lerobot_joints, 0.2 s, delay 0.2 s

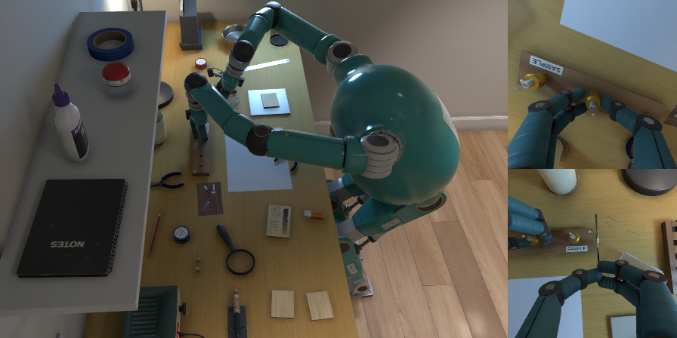R joints 111 79 -61 122 -100 88 -19, 537 -202 95, 37 0 -93, -2 -100 -1, 0, tips 0 4 134, 12 15 135, -12 14 135. L joints 126 18 -68 48 -95 96 165, 605 -83 46, 0 -1 -100, -29 96 -1, 20, tips 0 21 144, 12 -18 147, -12 -14 146. Torso joints 279. Base. Camera 541 1232 1294, -6 -68 -73, -100 8 1
{"right_j1.pos": 111.4, "right_j2.pos": 78.8, "right_j3.pos": -60.7, "right_j4.pos": 122.3, "right_j5.pos": -100.1, "right_j6.pos": 88.3, "right_j7.pos": -18.6, "right_grip.pos": 0, "right_thumb_x.pos": 0.0, "right_thumb_y.pos": 4.2, "right_thumb_z.pos": 133.7, "right_index_x.pos": 11.5, "right_index_y.pos": 14.5, "right_index_z.pos": 134.6, "right_middle_x.pos": -11.5, "right_middle_y.pos": 13.8, "right_middle_z.pos": 134.6, "left_j1.pos": 125.6, "left_j2.pos": 17.8, "left_j3.pos": -67.8, "left_j4.pos": 48.4, "left_j5.pos": -95.0, "left_j6.pos": 96.0, "left_j7.pos": 164.6, "left_grip.pos": 15, "left_thumb_x.pos": 0.0, "left_thumb_y.pos": 20.6, "left_thumb_z.pos": 144.5, "left_index_x.pos": 11.5, "left_index_y.pos": -17.9, "left_index_z.pos": 146.6, "left_middle_x.pos": -11.5, "left_middle_y.pos": -14.2, "left_middle_z.pos": 146.1, "t1.pos": 279.0, "forward.pos": 0.0, "left.pos": 0.0, "turn_left.pos": 0.0}

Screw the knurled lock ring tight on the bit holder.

{"right_j1.pos": 111.3, "right_j2.pos": 78.8, "right_j3.pos": -60.7, "right_j4.pos": 122.3, "right_j5.pos": -100.1, "right_j6.pos": 88.2, "right_j7.pos": -18.6, "right_grip.pos": 0, "right_thumb_x.pos": 0.0, "right_thumb_y.pos": 20.8, "right_thumb_z.pos": 119.7, "right_index_x.pos": 11.5, "right_index_y.pos": -0.9, "right_index_z.pos": 125.8, "right_middle_x.pos": -11.5, "right_middle_y.pos": -1.2, "right_middle_z.pos": 125.5, "left_j1.pos": 125.6, "left_j2.pos": 17.7, "left_j3.pos": -67.8, "left_j4.pos": 48.3, "left_j5.pos": -95.0, "left_j6.pos": 96.0, "left_j7.pos": 164.5, "left_grip.pos": 10, "left_thumb_x.pos": 0.0, "left_thumb_y.pos": 18.9, "left_thumb_z.pos": 145.4, "left_index_x.pos": 11.5, "left_index_y.pos": -10.7, "left_index_z.pos": 146.6, "left_middle_x.pos": -11.5, "left_middle_y.pos": -11.8, "left_middle_z.pos": 146.3, "t1.pos": 279.0, "forward.pos": 0.0, "left.pos": 0.0, "turn_left.pos": 0.0}
